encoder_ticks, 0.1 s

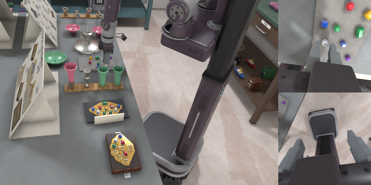R joints -23 7 15 120 0 38 23, 343 -69 334, 0 0 -100, 0 -100 0, 94. L joints 4 44 46 83 -4 7 45, 397 214 48, 0 1 -100, 71 -71 -1, 20. Torso joints 784. Base. Camera -296 1208 906, 32 -68 -66, -84 -52 13
1786,2130,2215,3413,2047,2482,2311,94,2092,2547,2574,2989,2005,2132,2559,20,784,0,0,2048

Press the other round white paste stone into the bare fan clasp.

1786,2131,2215,3413,2048,2482,2310,94,2092,2563,2576,2978,2017,2120,2547,20,784,0,0,2048
